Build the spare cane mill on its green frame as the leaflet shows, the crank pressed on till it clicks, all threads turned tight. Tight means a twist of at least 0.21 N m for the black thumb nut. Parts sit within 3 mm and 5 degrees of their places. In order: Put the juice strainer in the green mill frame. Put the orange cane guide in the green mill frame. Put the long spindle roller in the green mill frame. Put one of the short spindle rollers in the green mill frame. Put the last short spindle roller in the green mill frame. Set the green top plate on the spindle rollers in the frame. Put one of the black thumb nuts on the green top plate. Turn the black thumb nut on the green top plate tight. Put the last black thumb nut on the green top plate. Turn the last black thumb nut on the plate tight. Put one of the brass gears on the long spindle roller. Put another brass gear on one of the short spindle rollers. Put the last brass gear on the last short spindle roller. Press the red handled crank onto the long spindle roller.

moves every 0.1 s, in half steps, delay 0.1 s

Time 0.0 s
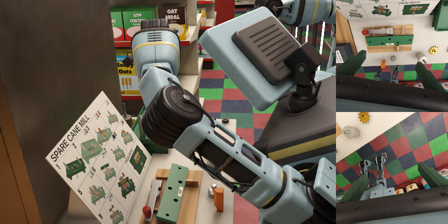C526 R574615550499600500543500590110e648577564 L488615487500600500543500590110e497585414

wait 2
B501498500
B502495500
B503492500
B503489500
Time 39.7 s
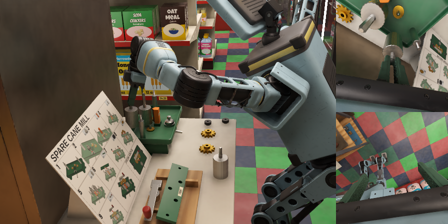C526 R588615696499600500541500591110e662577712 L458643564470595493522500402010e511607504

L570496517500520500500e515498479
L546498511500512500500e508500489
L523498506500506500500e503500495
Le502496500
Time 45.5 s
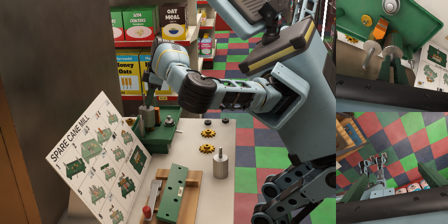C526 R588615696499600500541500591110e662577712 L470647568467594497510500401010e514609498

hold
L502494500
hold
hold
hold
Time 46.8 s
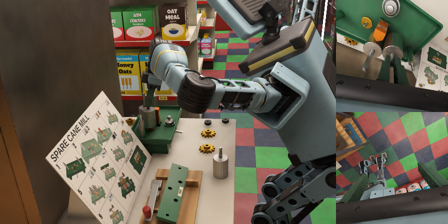C526 R588615696499600500541500591110e662577712 L471648569470595497510500400010e513609499

L500510498
L500508498
L500508498
L500508500
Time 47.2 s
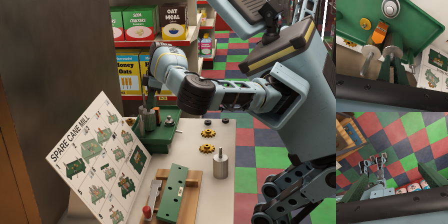C526 R588616696499600500541500591110e662577712 L471651569470595497510500400010e513610499

hold
L500502500498500500500
hold
hold
L500498500500500500500
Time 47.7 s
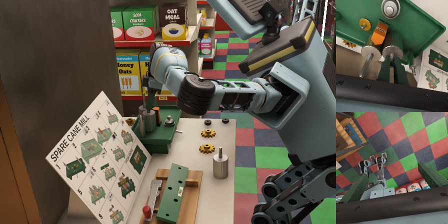C526 R588616696499600500541500591110e662577712 L470652569470595497510500401010e513611499

hold
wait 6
L500500500500500500510
hold
hold
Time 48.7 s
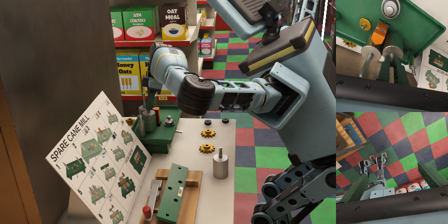C526 R588615696499600500541500591110e662577712 L470651569470595497510500401017e513611499

hold
L500496500
L500484500
L500466498
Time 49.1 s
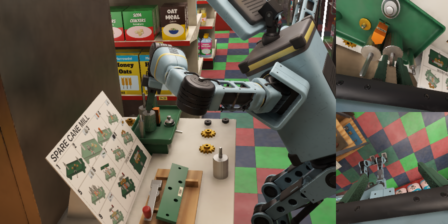C526 R588616696499600500541500591110e662577712 L470651569470595497510500401020e513611499

L498446498
L498436500
L500446502
L500462500
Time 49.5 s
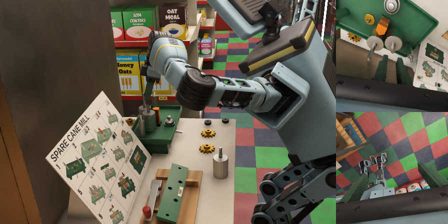C526 R588615696499600500541500591110e662577712 L470639569470595497510500400020e513607501

L500482500
hold
hold
B500500502
B500497512
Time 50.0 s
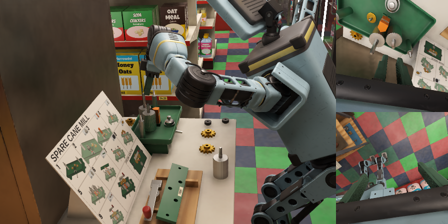C526 R588616696499600500541500591110e662577712 L470636569470595497510500400020e513605502

B499493529
B499489546
B499487557
L500498500 B499487560
